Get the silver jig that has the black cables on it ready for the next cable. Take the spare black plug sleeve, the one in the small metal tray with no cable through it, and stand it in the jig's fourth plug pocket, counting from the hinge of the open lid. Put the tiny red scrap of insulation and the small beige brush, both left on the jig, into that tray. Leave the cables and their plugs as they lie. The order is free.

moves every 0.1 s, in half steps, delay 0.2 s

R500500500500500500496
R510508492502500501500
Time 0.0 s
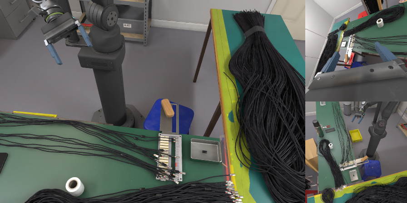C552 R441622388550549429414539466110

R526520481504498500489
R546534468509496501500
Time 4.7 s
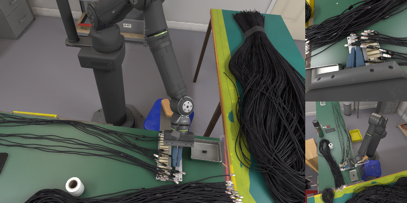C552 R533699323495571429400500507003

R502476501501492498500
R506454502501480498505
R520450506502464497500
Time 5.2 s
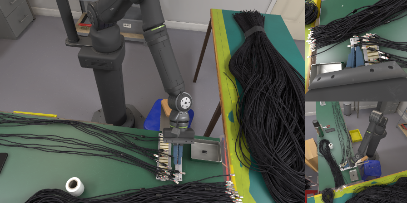C552 R534693323503571430400501497003

R556494516506442502500
R558500517504438500500
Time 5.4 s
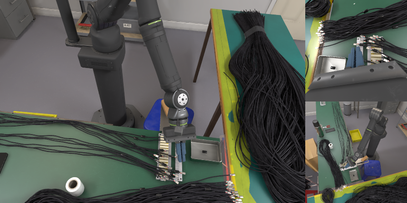C552 R539690325516572432402502478003

R558500517503438499500
R558500517501440498500
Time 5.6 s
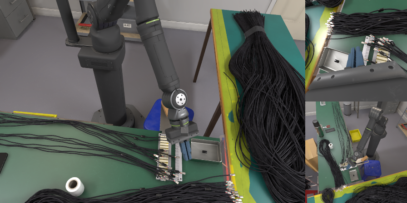C552 R545689327530573439409501458003

R560500517499438497500
R559500516498438496500
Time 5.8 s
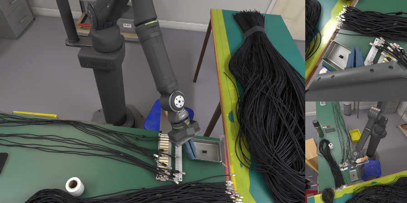C552 R551689329543574447421502439003

R558502517497438498500
R558500517495438497500
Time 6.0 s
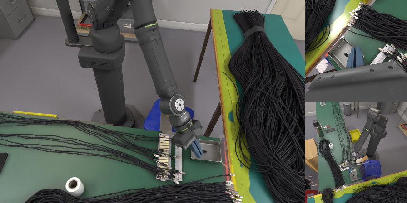C552 R557689330554573458436502423003

R556506516495438497500
R545528512498450496500
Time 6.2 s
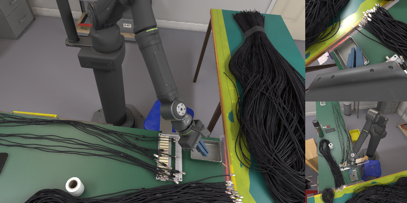C552 R563689332562572470455501411003

R532552506499464497500
R516554501501480498500
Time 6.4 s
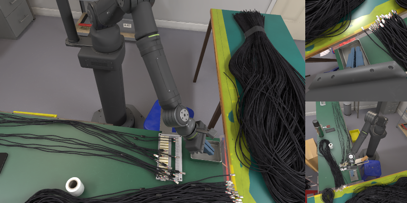C552 R570692334569571485479500402003

R508542498500490500510
R503520499
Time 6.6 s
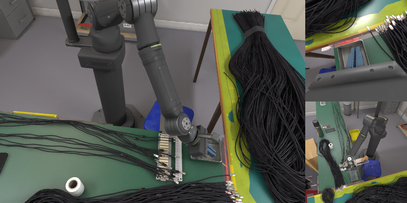C552 R571696334570571490486500401003

hold
hold
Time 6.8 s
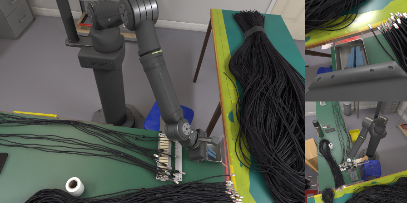C552 R572700334570571492489500401003

R501500498
hold
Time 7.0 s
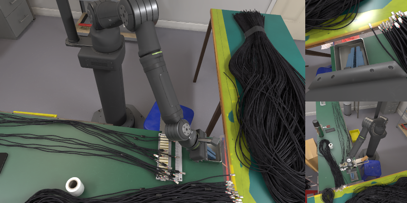C552 R572700334570571492489500401013

hold
hold
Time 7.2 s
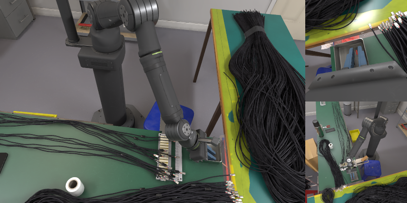C552 R572700334570571492488500401013

R495482504499500494500
R489468507496498488509
R476474516497498482500
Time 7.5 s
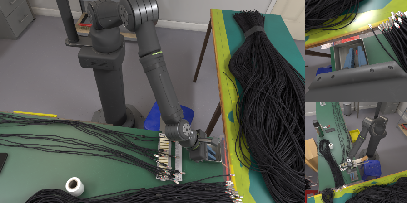C552 R572700334570571492489500401013

R463492524500498481514
R464498523499502483500
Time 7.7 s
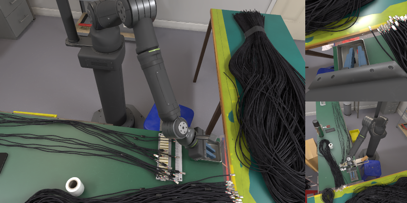C552 R570696335574567491489499401013

R472500518500502486500
R486502510
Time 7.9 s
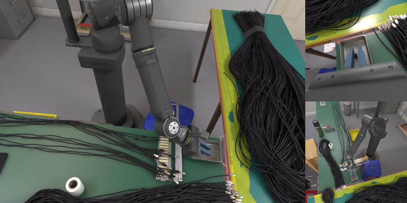C552 R566696338578561491489500401023

hold
R500500500
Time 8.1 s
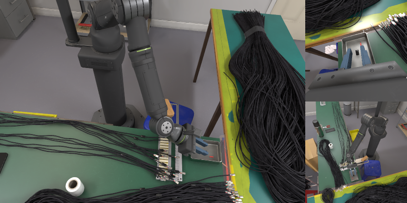C552 R564696339581558490488500401027

hold
hold
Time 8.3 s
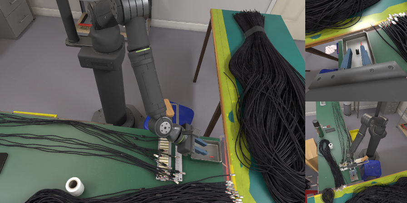C552 R564696340581557491488500401027

hold
R500510500500504500494
R500520500500508500493
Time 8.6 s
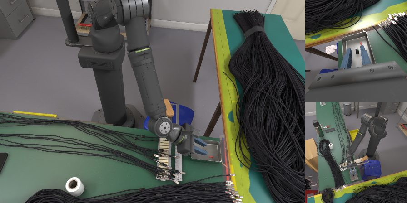C552 R563696340581557491488500401027

R500524500500508500500
R500520500500506500500
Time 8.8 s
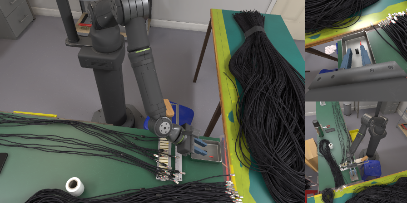C552 R563697339581557489487500401027

R500512500
hold
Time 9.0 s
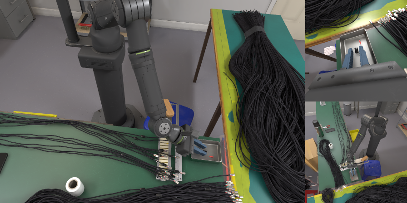C552 R563700339581557487484500401020

hold
R499502502500500500493
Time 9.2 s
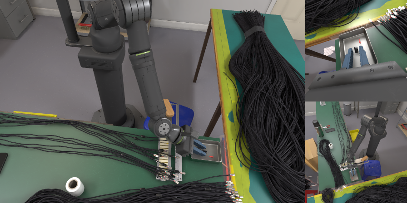C552 R563700339581557486483500401020

hold
R500502500500500500495
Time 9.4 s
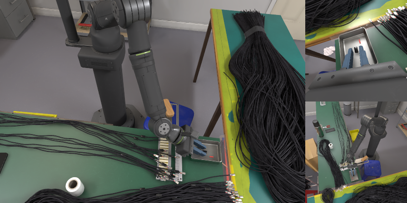C552 R564700339581557486483500401013

hold
R500502500500500500497
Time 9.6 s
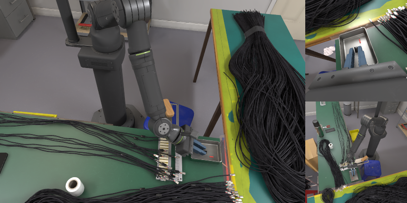C552 R563700340581557486483500401010

hold
R500502500502500501496
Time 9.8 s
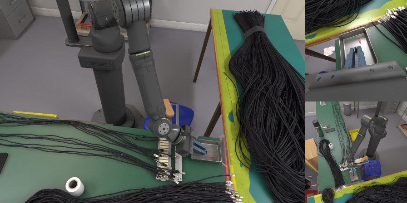C552 R563700340581557486483500401011

R500502500501500503504
hold
R500502500500500500500
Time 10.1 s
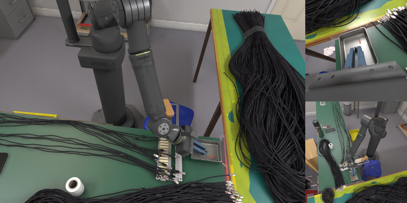C552 R563700340581557486483500401010

hold
hold
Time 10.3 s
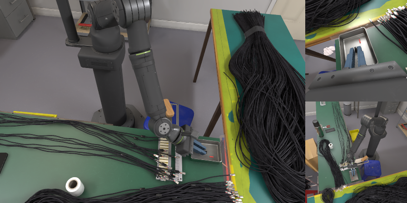C552 R563700340581558486483500401010

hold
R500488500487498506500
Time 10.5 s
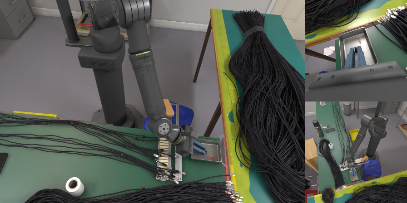C552 R563700340581557486483500401010

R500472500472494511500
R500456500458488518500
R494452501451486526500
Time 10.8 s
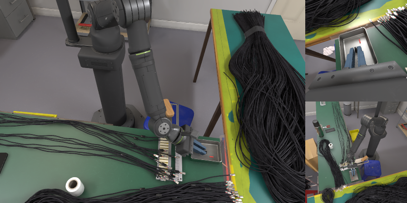C552 R563700340580558485484497401010

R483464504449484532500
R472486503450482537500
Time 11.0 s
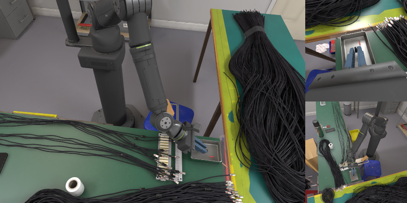C552 R563695339577560479488482402011

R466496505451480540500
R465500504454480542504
